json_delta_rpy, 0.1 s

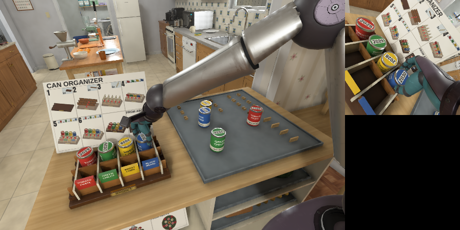R 526 363 99, 0 -2 -100, 90 44 0, 47, tips 15 15 124, 24 77 125, 6 77 125, -10 43 56, -22 42 51. Base. Camera 32 382 528, 79 -22 -57, -30 -95 -5

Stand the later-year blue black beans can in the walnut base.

{"arm": {"grip": 0.51, "thumb": {"thumb_x": 0.0, "thumb_y": -3.2, "thumb_z": 0.0}, "index": {"index_x": 0.0, "index_y": 2.1, "index_z": -0.9}, "middle": {"middle_x": 0.0, "middle_y": 2.1, "middle_z": -1.0}}}
